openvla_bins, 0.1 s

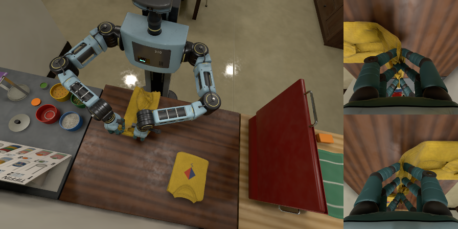R -278 77 868, 6 45 89, 20 -88 43, 0, tips 19 -6 132, 19 10 131, -19 10 132, -19 -6 132. L -170 103 869, -28 37 88, -18 88 -43, 1, tips 19 6 131, 19 -11 130, -19 -4 131, -19 5 132. Base. Camera 1783, 10 -38 -92

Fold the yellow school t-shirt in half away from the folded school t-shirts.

128 128 128 128 128 128 0 128 128 128 128 128 128 128 128 128 128 128 128 128 128 128 127 128 128 0 128 128 128 128 128 128 128 128 128 128 128 128 128 128 128
